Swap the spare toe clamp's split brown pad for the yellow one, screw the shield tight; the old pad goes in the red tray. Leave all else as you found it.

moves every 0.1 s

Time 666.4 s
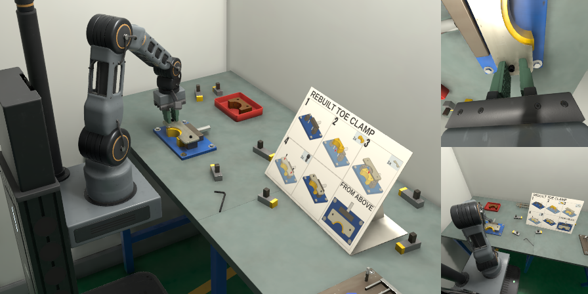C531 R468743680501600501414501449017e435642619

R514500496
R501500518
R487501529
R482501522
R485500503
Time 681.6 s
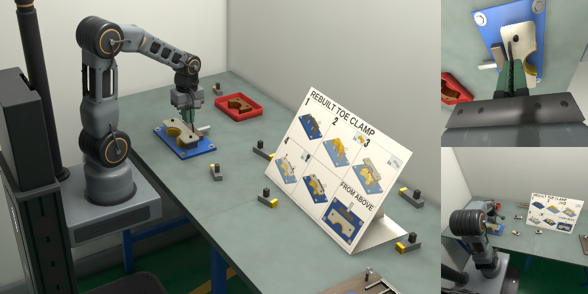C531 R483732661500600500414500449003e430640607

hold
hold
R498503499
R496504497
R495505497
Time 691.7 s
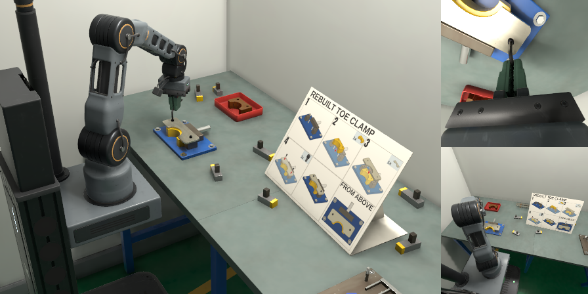C531 R470735688499600501405499531003e436643622

R505502500500520499500
R504502499500520499500
R504502498501520500500
R504502497501520500500
R504502496501520500500
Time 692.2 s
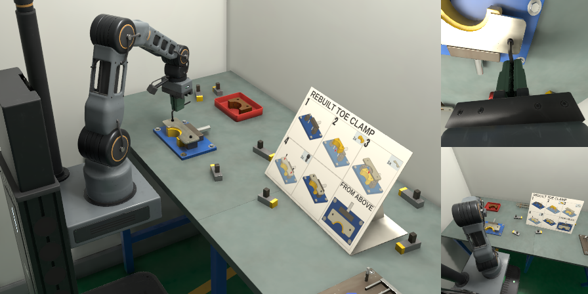C531 R473735687500600500425500566003e437643622

R504502496500519500500
R504501496500519500500
R504500496500520500500
R503500496500520500500
R503500496500520500500
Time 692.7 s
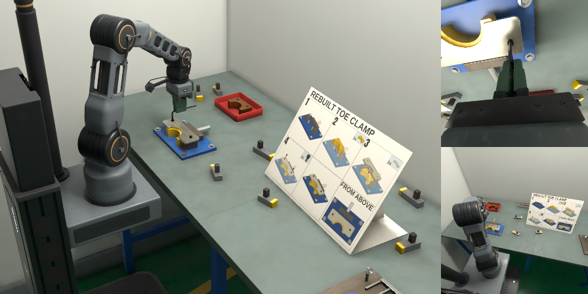C531 R474735685500600500453500588003e437643621

R503500495500520500500
R502500495500521500500
R502500495499521500500
R501500496499519500500
R501500497500513500500
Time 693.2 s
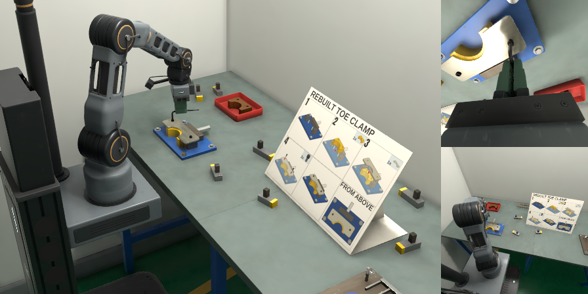C531 R475735683500600500485500599003e437643620

hold
hold
R500500500500502500500
hold
hold
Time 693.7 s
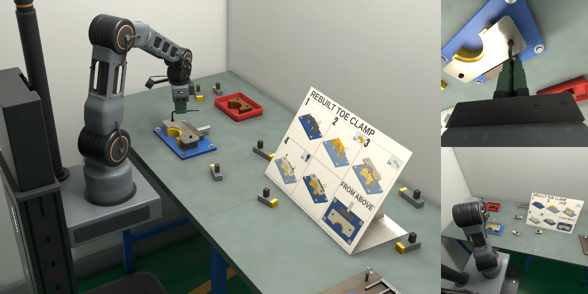C531 R475735682500600500487500599003e436643620

R501500498500510500500
R501500496500518501500
R500500495500521501500
R500500495500521500500
R500500495500521500500
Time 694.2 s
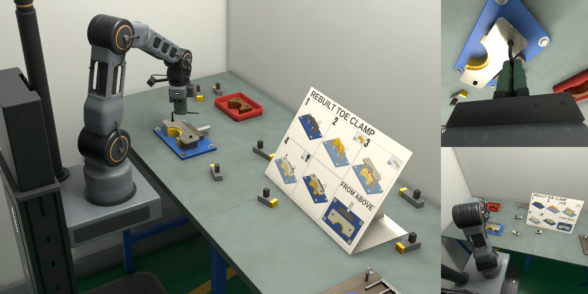C531 R475735680501600500516500599003e436642619

R500500495500522501500
R499500495500522501500
R499500495500522501500
R498500496500522501500
R498500496500522501500
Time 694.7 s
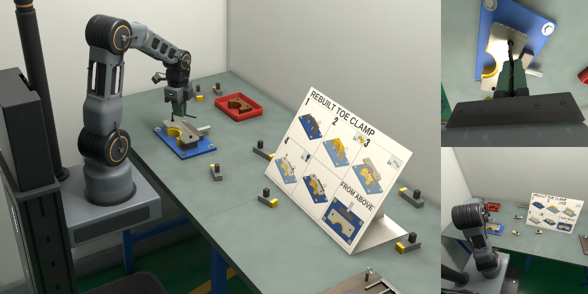C531 R474735678501600500549500587004e435642617

R498500496501522501500
R497500496501523501500
R497500496501523501500
R497500496500523501500
R497500496500523501500
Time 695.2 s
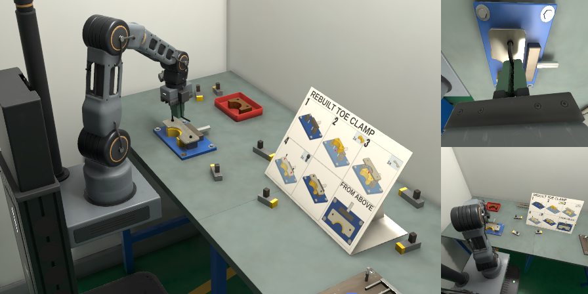C531 R473735676501600499576500565004e434641615

R496500497501523501500
R496500497501523501500
R496500497501524501500
R495500497501524501500
R495500497501522501500
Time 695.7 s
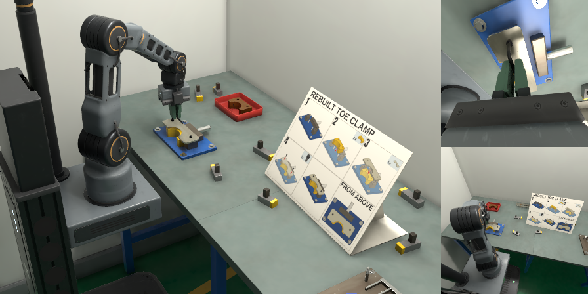C531 R471735675501600500594499535006e432641613

R496500498500515501500
R498500499500509501500
R498500499
hold
R499500499500503501500
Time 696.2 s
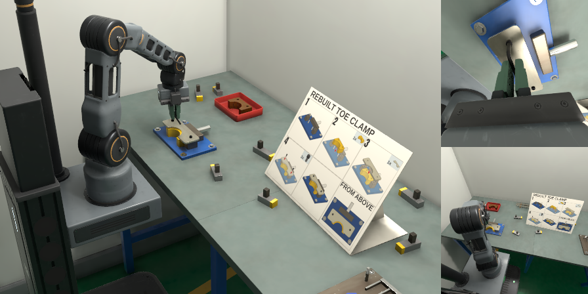C531 R471735674500600500596500528006e432641613

R500500499500499501500
R501500500500494500500
R502500501500492500500
R503500501500491500500
R504500502500490500500
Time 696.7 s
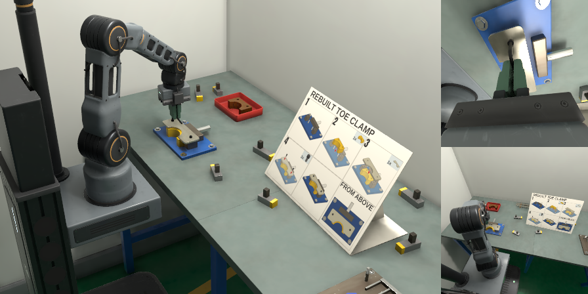C531 R471735675500600500590500543003e432641613

R504499502500490500500
R502497501500494499500
R501494500
R501491500
R502490499
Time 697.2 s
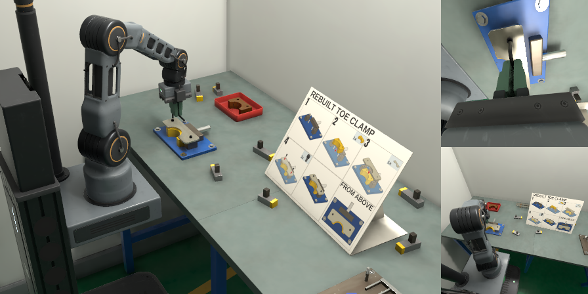C531 R472733675500600500587500549003e432641613

R506489490500501500500
R513489479500504500500
R521493467500508500500
R527497459500511500500
R530500454499511500500
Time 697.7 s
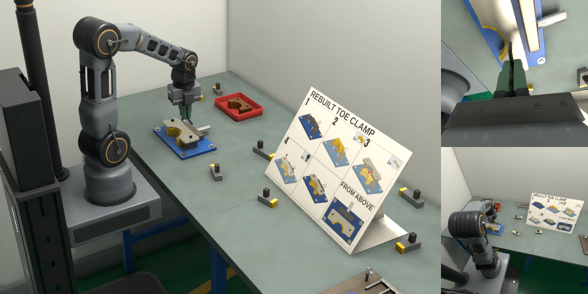C531 R482729660500600501593500538003e429640606

R530500453499511500500
R528500452499512500500
R525500451499512500500
R522501450499512500500
R519501449499511501500
